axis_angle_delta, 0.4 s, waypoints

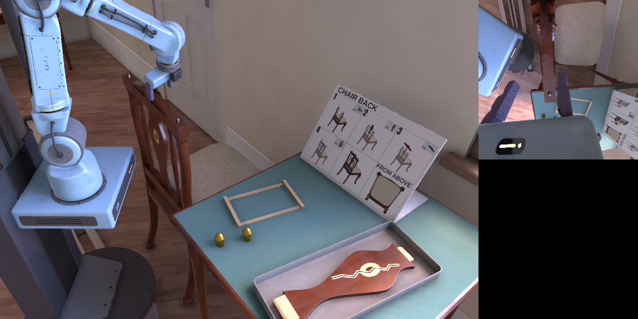R 338 208 1057, -15 37 -92, 67 72 18, 66. Base. Camera 572 -908 1645, -1 78 -62, 100 1 0

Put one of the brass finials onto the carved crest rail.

position: 7.8 -6.2 0.2; rotation: -0.29 -0.89 0.34 27.3
base: 0.0 0.0 0.0
